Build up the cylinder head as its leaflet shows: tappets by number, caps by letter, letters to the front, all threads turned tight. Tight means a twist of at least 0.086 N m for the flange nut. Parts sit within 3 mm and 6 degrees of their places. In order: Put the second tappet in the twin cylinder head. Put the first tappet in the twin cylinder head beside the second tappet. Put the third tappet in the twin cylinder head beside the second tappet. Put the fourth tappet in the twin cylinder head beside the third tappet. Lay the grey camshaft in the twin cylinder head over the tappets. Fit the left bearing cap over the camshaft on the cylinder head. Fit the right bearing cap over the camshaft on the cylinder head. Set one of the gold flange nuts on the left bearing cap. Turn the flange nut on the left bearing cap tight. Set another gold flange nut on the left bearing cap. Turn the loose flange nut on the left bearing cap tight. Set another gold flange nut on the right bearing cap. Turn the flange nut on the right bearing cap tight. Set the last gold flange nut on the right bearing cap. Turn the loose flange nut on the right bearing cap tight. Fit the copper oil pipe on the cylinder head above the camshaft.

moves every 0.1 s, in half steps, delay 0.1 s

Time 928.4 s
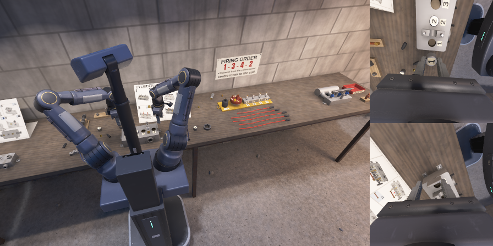C543 R456723498499600501477500403049e504619457 L389716483500600500524500403029e338630427

R616516524500534500500 L518554502
R614516523500534500500 L506552501
R616518524500534498500 L500552498
R616518524500532498500 L498550498
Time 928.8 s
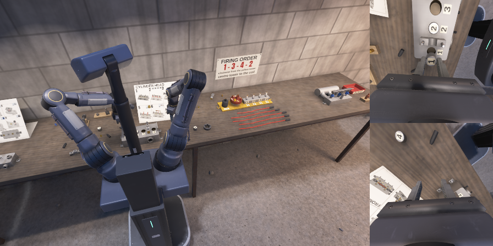C543 R481727503500600500454500411049e510618450 L392728484500600500524500403029e339634437

R612518523500532500500 L498542498
R608520523500532500500 L500530498
R598528520500528498500 L500514498
R583540516500524498500
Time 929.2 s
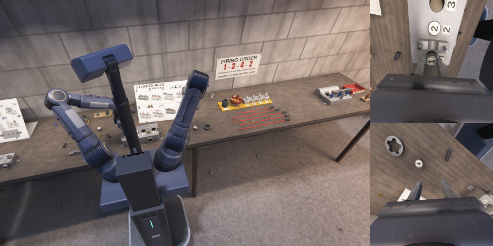C543 R505732508499600500434500425049e514620450 L392736484500600500524500403029e339638441

R555554510500516498500
R534562506500510498500
R514552502
R504536498
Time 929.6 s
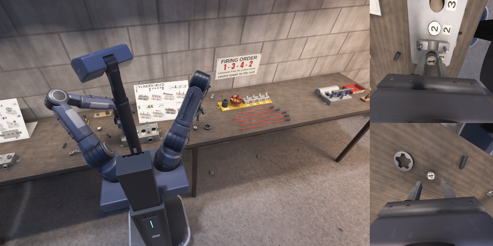C543 R516744510500600499426500432049e517625458 L392736484500600500524500403029e339638442

R500516498
hold
R498498498
R498498498
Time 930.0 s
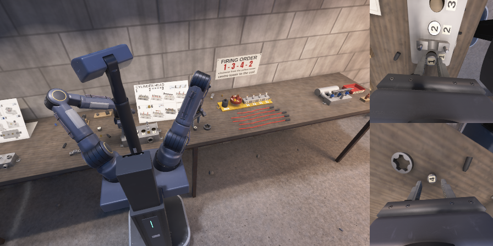C543 R516747510501600500426500432049e518627461 L392736484500600500524500403029e339638442

hold
hold
L498500498
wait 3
L498500498
L500504498500502500500
L500508496
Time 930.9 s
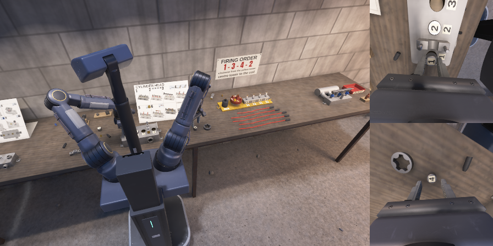C543 R516747510501600500426500432049e518627461 L392736484500600500524500403029e339638442

L500510496
L500510498
L500510498
L500510498
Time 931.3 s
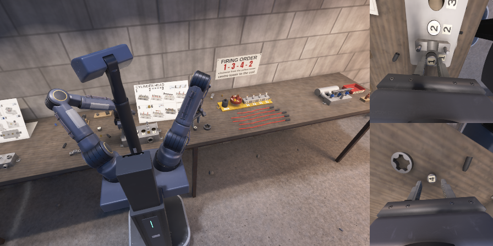C543 R516747510501600500426500432049e518627461 L392738484500600500523500403029e339639443

L498510498
L498510498e495514509
L498510498
L500510498
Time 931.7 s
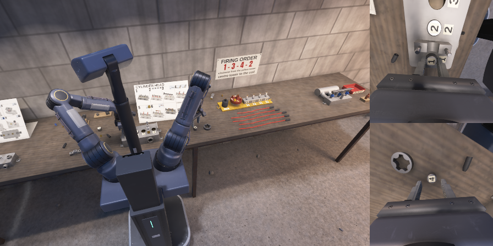C543 R516747510501600500426500432049e518627461 L392741484500600500523500403029e338640445

L500508498
L500506498
hold
L500498498
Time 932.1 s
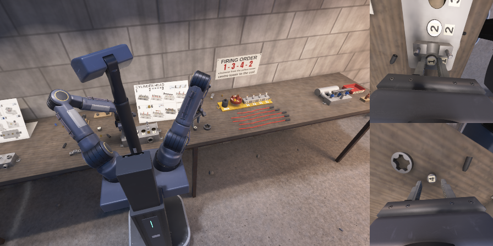C543 R516747510501600500426500432049e518627461 L392743484500600500523500403029e338642446

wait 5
L498500498500500500511
hold
hold
hold
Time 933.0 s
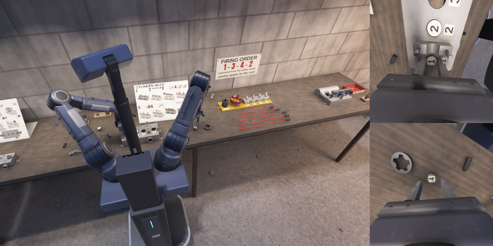C543 R516747510501600500426500432049e518627461 L392743484500600500523500403037e338641446

L500496498
L500482498
L500464498
L498434498
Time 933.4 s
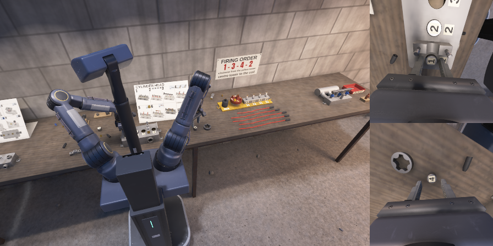C543 R516747510501600500426500432049e518627461 L392741484500600500523500403040e338641445

L496414500
L490416503
L477430507498498500510
L454458519
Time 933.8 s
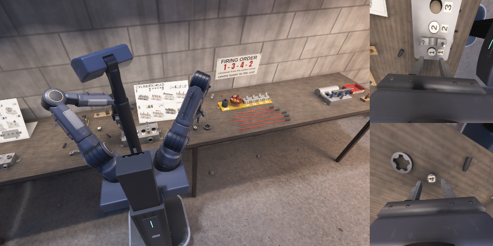C543 R516747510501600500426500432049e518627461 L391726484500600500523500403040e339634436

L432486528500496500500e478510483
L409506538e469522490
L390516546500494500500
L381522551500494502500
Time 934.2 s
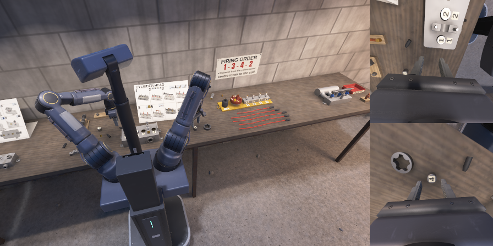C543 R516747510501600500426500432049e518627461 L378721490500600499525499403040e335634431

L379526552500494502500
L383528551502494500500
L384534549502494500500
L396540544502494502500e469552525
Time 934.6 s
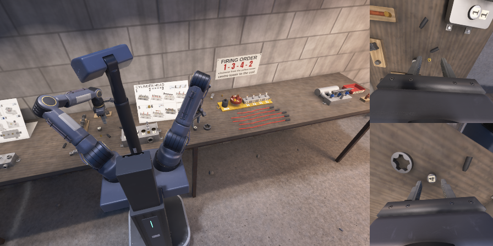C543 R516747510501600500426500432049e518627461 L352726502500600499530499404050e328642432

L411548540
L438560527500496500500
L462570516
L483560508
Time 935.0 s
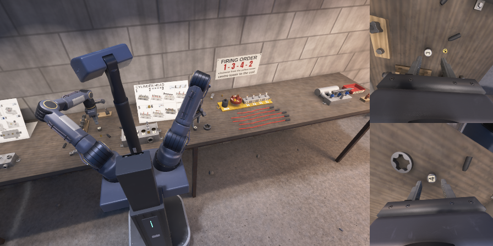C543 R516747510501600500426500432049e518627461 L333737511500600499533499406050e322653438

L496542502
L500522498
hold
hold
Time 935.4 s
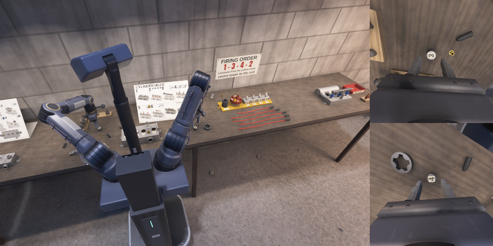C543 R516747510501600500426500432049e518627461 L331747512500600499533499406050e321658440

hold
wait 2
L502498500
hold
L502498498
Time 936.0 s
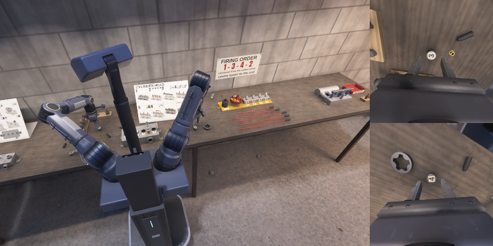C543 R516747510501600500426500432049e518627461 L331747512500600499533499406050e321658440

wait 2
L500508498
L500518498502500500500
L500528498
L500532498
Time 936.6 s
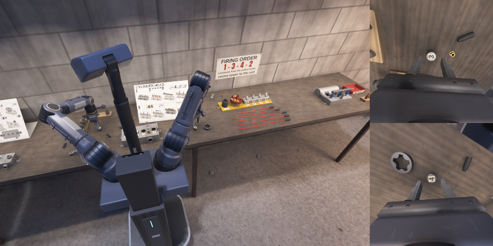C543 R516747510501600500426500432049e518627461 L331749512500600500533500406050e321659441

L500528498
L500522498
hold
Le496508500
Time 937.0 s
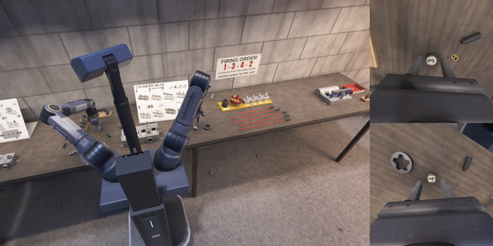C543 R516747510501600500426500432049e518627461 L331755512500600500533500406050e320662442

hold
L500500498500500500460
L500500498500500500460
L500500498500500500460
